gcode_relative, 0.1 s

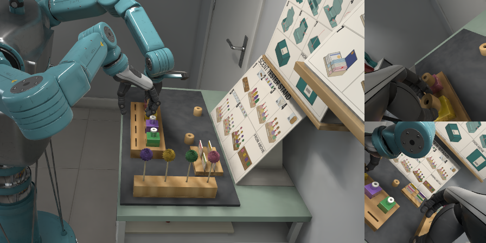R 420 -201 212, 0 0 -100, 100 6 0, 50, tips 15 14 124, 24 79 125, 7 79 125. L 483 37 112, 3 1 -100, 19 -98 0, 24, tips 15 -26 124, 24 -64 126, 6 -66 125. Base. Camera 375 -1062 715, 17 84 -52, 98 -12 13

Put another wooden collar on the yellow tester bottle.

T1 G91 G1 X0.0 Y0.0 Z0.0 A0.0 B0.0 C0.0 S50.4
T2 G91 G1 X0.4 Y0.4 Z-1.7 A0.0 B0.2 C-10.7 S9.2
